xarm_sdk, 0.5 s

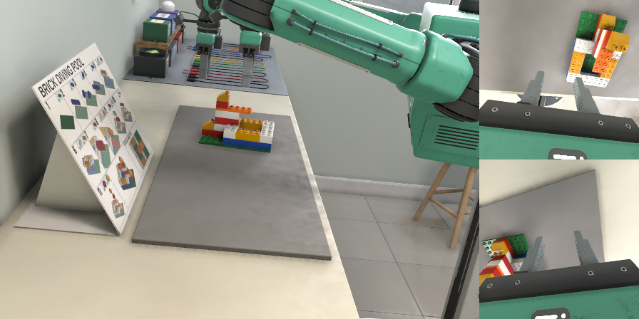R 717 -272 145, 0 0 -100, 15 -99 0, 46. L 531 -22 207, 0 0 -100, 15 -99 0, 46. Base. Camera 239 1287 523, 20 -91 -37, -96 -25 10
right.set_servo_cartesian([716.7, -272.2, 145.4, -179.8, -0.1, 8.9])
right.set_gripper_position(359)
left.set_servo_cartesian([530.8, -22.3, 206.7, 180.0, -0.2, 8.7])
left.set_gripper_position(359)
base.move(0.0, 0.0, 0.0)

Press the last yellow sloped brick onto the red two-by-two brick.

finish()
